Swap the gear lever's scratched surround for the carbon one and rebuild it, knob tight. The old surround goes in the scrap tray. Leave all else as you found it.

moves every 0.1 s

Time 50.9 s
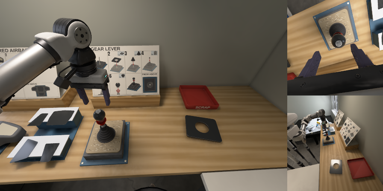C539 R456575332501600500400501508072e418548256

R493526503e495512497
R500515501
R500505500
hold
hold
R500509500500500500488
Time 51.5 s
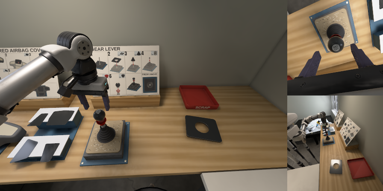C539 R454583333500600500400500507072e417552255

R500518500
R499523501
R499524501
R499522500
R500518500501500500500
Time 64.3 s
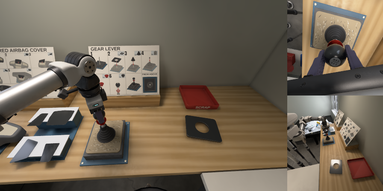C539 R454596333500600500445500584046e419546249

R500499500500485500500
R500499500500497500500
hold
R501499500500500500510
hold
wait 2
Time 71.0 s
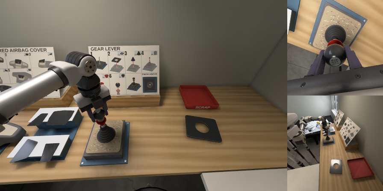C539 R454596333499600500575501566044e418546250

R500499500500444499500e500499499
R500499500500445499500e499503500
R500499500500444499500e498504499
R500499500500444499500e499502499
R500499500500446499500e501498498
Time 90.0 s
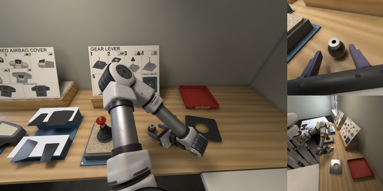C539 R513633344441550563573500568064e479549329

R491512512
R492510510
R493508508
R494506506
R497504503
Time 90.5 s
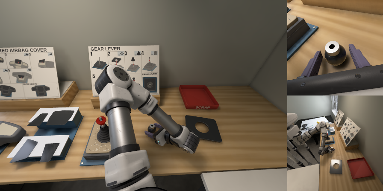C539 R509638349441550563573500568064e476551328

hold
R500500500
hold
R500500500500500500460
R500500500500500500460
R500500500500500500460
hold
R500500500500500500460
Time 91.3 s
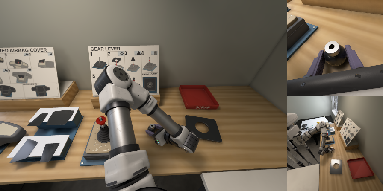C539 R509639350441550563573500568047e476551328

R500500500500500500490
R500499500500500500490
R500493500500500499490
R500486500498501500500
R501479500491506507500e491485491
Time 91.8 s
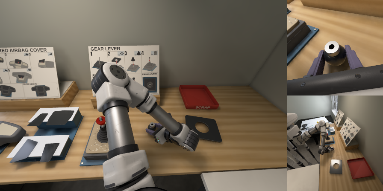C539 R509635349441551563574503567046e475549327

R502476500485512514500e491485491
R502484500480517518500e498482491
R503494500477520521500e499492496
R503499500475522522500e497497497
R502500500473524523500e493500497
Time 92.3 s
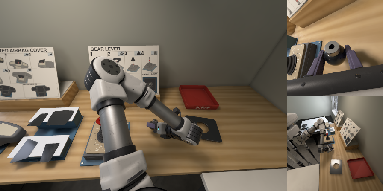C539 R510629349443555561580553527046e472543323

R502500500472526524500e493500497
R503500500471528525500e491505499
R503500500470529525500e492503498
R502500500470530526500e492503498
R503500500470531526500e492504498
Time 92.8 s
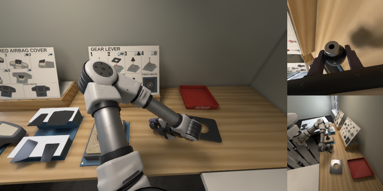C539 R512630349446562557541579454046e468544322

R503500500471532525500e494501497
R502500500472532525500e494502498
R502500500473531525500e497502500
R503503500475530525500e501502502
R503505500476530524500e501506503
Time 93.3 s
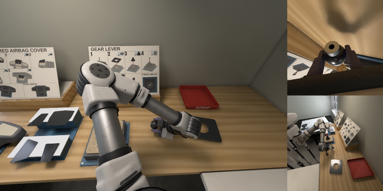C539 R513630350448565555477551417046e466546322

R503508499478528523500e505503504
R502510500480525521500
R502511500482523519500e511498504
R502511500485520516500e502511506
R501510500491512509500e497515505
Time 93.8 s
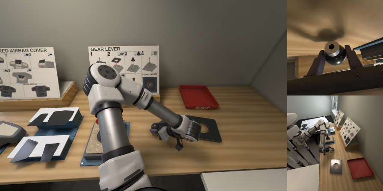C539 R514636350448565555428502431046e469548324

R500508500e499510503
Re500506502
R501501499500500500500
R500500500
hold
hold
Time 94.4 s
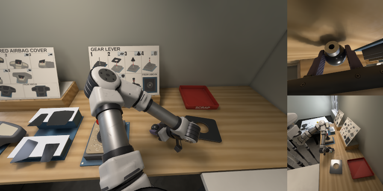C539 R514638350448566555427500431046e469551325

R501501500
R500503500
R500504500
R500504499
R500504499
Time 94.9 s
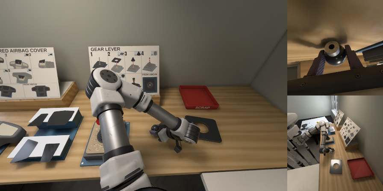C539 R514640350448566555427500431046e469552326

R500503500
R500500500
hold
hold
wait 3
R500500500500500500518
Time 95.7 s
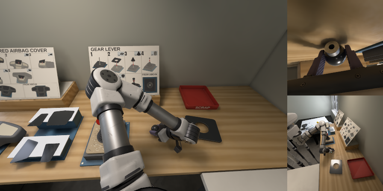C539 R514640350448566555427500431046e469552326

hold
hold
hold
R500500500497500497500
R501500499487500489500
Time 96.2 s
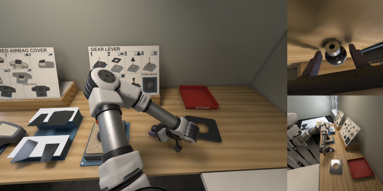C539 R514640349451570552427500432064e468552325

R503500497478500480500e445513474
R504499496471500473500e432530466
R504499497469500470500e439534464
R504499498472500471500e455533469
R504499498477500477500
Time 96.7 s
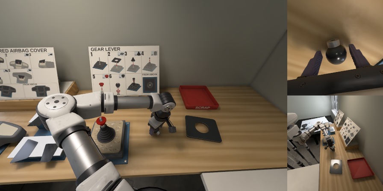C539 R516640348493600507427500431064e439564310

R502500499487500487500
hold
hold
hold
Re502489500
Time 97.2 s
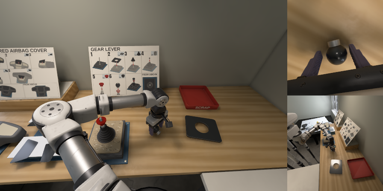C539 R516640347500600500427500432064e436569307

Re506473500
Re510465500
Re511464499
Re513465498
Re515466498
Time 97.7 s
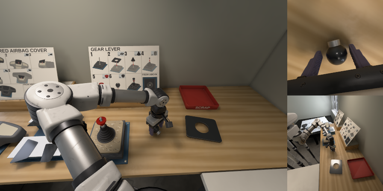C539 R516640348500600500427500432064e441552307

R499500499e516468498
Re510479498
hold
hold
R501501500491500492500e481532499
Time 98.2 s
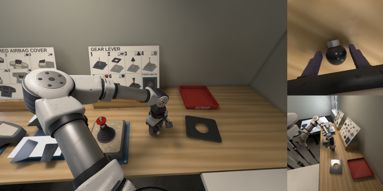C539 R516640347501600499427500432064e445543306

R501502499482500483500
R500503498478500479500
R501502498479500480500
R501501498487500488500
R500500500495500496500
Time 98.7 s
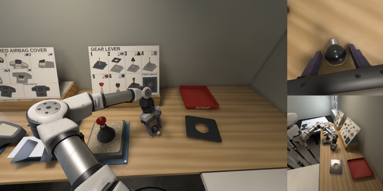C539 R516641346530590468427500432064e435566305

hold
R501500500
R500500500501500500460
R500500500500500500460
R500500500500500500460
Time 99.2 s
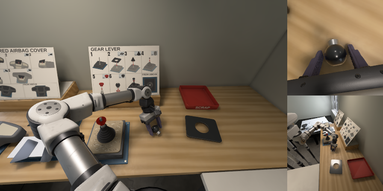C539 R516641346530590468427500432052e435567305

R500501500500500500460
R500500500500500500460
R500500500500500500490
R500499500501500500490
R500495500503500503490
R499490501507500507500
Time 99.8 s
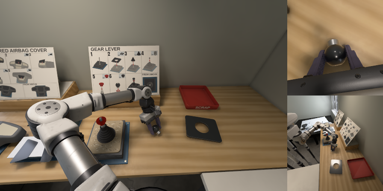C539 R516640346529591470427500432046e435565305

R498487502515500514500
R497487502523500522500e513458498
R496491502528500527500e516472505
R495494503530500529500e518492515
R495497504532500530500e525509527
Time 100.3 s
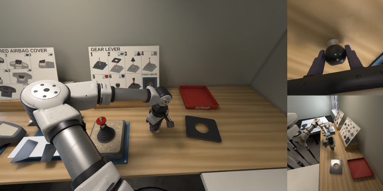C539 R515635348489599511427499432046e442551307

R496499505532500530500e535512535
R497501504528500526500e544503535
R498503503522500521500
R499505501514500513500
R499507500506500506500
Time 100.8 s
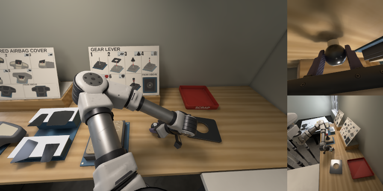C539 R514636349452571551427501432046e461553323

R499505500502500502500
hold
hold
hold
R500501500
R500503500
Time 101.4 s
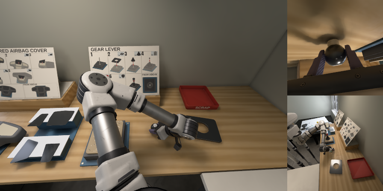C539 R513637350451570553427500432046e463554324

R500504500
R500504500
R500500500
hold
hold
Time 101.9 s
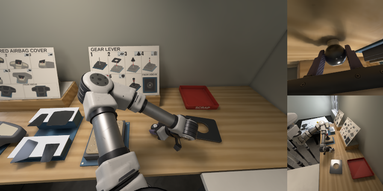C539 R514638350451569553427500432046e463554324

hold
hold
hold
R500500500500500500513
hold
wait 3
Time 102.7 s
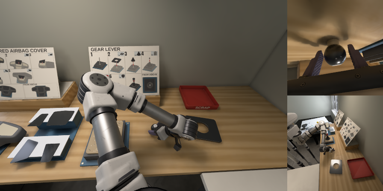C539 R514638350451570553427501432059e463555324

hold
R500498500
R501488499
R501475497499498500500
R499463496497486498500
R495455496495474494500
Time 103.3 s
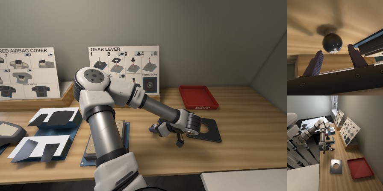C539 R514631349450570550429500429059e462549321

R487452494494465490500
R478452491494459488500e476490480
R471455489496457487500e469492474
R467459487498457487500
R463463486500457487500
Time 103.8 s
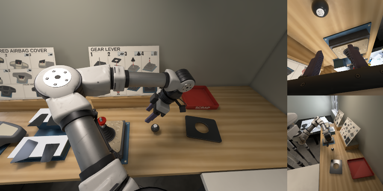C539 R502604343449586501499501400059e448543309

R461467487502456487500
R458473488505457487500
R455479489507457488500
R452486489508457489500e464508444
R451493490510458491500e467515444
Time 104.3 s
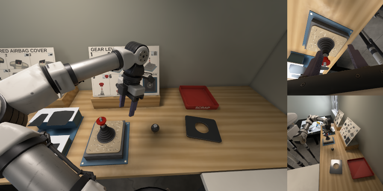C539 R481591337478596481566501425059e428542281

R450498491511458493500
R451502492512458495500
R459514494513460497500
R470525496512465499500e488520460
R485528498507478499500e491522479
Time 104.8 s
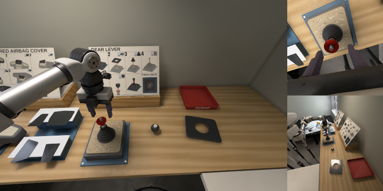C539 R455595333500600498600500499059e417550253

R495524500
R500519501
R501514500
R501508500
hold
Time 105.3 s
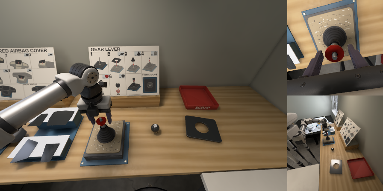C539 R454604333500600500600500506059e415555251

R500500500
hold
R500500500500500500476
hold
hold
hold
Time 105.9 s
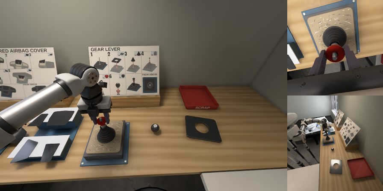C539 R454605333500600500600500506041e415555251

hold
hold
R500498500
R500492500
R499485500
R499476500
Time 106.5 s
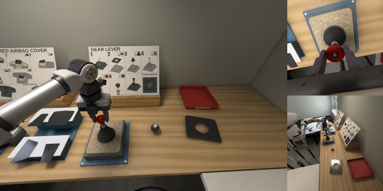C539 R454600333500600500600500506041e416554251

R502470500
R515470501
R530475502
R543486502
R550496502e509488528
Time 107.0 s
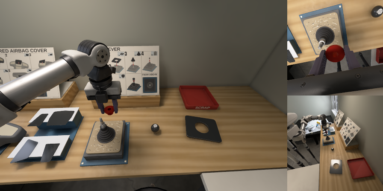C539 R468588333500600500600500506041e419545256

R552506503e505503537
R550514503500500500500e505508539
R544526502
R536536501
R523544501
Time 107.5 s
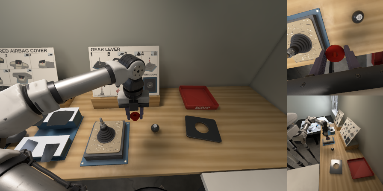C539 R491601335499600500600501506041e423547275

R513549500
R506552500500500499500
R502552500
R500551500
R500549499
